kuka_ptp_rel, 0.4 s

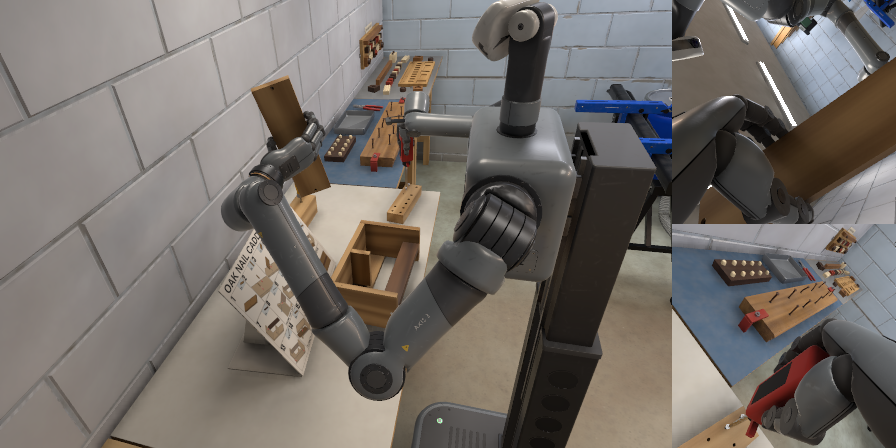R joints -36 58 27 122 27 -83 75, 352 -616 209, 0 -5 -100, 36 -93 4, 35, tips 17 20 124, 26 71 125, 6 72 125, -14 65 121. L joints 29 27 4 119 130 -68 -125, 483 22 528, 44 -88 19, 89 40 -20, 69, tips 17 -4 124, 27 -89 124, 6 -90 124, -16 -90 121. Torso joints 775. Base. Camera 123 815 892, 28 -78 -57, -96 -28 -8

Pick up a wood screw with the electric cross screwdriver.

R: PTP_REL {A1 0.05, A2 -0.55, A3 -1.09, A4 -0.30, A5 -1.37, A6 0.68, A7 1.02}
R: GRIP(20.5)
L: GRIP(54.3)
L: SET_index({index_x 0.0, index_y 0.0, index_z 1.0})
